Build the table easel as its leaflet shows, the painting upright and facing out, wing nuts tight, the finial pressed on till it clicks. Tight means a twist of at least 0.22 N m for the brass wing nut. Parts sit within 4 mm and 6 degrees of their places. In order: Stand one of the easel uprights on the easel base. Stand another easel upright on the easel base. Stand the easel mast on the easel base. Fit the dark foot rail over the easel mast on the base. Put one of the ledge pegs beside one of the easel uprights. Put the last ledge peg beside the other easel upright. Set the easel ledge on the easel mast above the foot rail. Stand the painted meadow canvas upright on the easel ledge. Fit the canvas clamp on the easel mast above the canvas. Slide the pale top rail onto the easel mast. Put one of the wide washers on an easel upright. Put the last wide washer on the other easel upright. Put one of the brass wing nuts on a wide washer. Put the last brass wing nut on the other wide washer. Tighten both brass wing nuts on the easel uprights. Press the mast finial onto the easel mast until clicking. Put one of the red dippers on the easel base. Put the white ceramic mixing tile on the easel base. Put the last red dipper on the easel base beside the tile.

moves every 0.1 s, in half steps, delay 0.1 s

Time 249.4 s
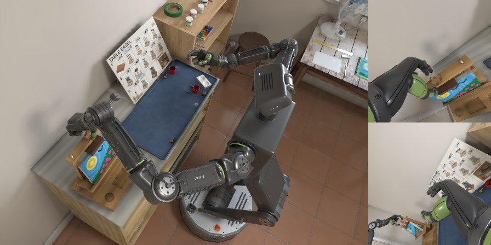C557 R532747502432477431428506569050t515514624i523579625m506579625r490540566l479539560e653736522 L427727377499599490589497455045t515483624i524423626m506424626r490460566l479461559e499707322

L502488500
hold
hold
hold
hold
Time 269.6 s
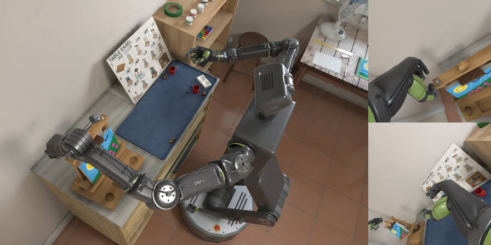C557 R528750507426503433433504574035t515521625i523571625m506571625r490540566l479539560e654735521 L417726356500600500590500457017t517476606i517430608m506457574r490460566l479461559e499711317

R486510530527508476500t500504500i500495500m500495500
R486510530527508476500t500505500i500495500m500495500
R486512532529510476500t500505500i500495500m500495500
R486514534529512478500t500505500i500495500m500495500
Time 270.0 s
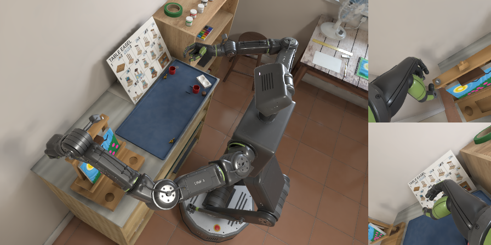C557 R524754515425531441438500578024t515526625i523565626m506565625r490540566l479539560e651735523 L417727356500600500590500457017t517476606i517430608m506457574r490460566l479461559e499711317

R486516534529510478500t500505500i500495500m500495500
R486518534529510478500t500505500i500494500m500495500
R484520532528510480500t500505500i500494500m500495500
R486524532528510480500t500505500i500494500m500495500
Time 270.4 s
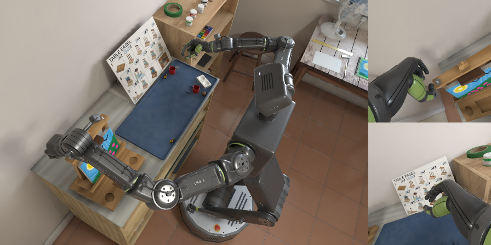C557 R521759523428554456444492582011t515532625i523558626m506559626r490540566l479539560e646735525 L417727356500600500590500457017t517476606i517430608m506457574r490460566l479461559e499711317

R488526532529512478500t500505500i500494500m500494500
R488530534529512478500t500505500i500494500m500494500
R488534534527512478500t500505500m500495500
R488538534527512478500t500506499
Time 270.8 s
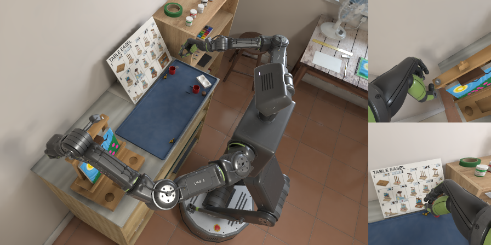C557 R518767531436573476449483584000t515538625i524551626m506551626r490540566l479539560e638736527 L417727356500600500590500457017t517476606i517430608m506457574r490460566l479461559e500711317

R490540534530512480500t500502499i500498499m500499499
R492544533528512480500t500506498i499497498m500497498r500501499l500500499
R492550533527512478500t501509497i499496498m499496498r500500497l500500497
R493554535527512476500t500505499i499498499m500498499l501500497
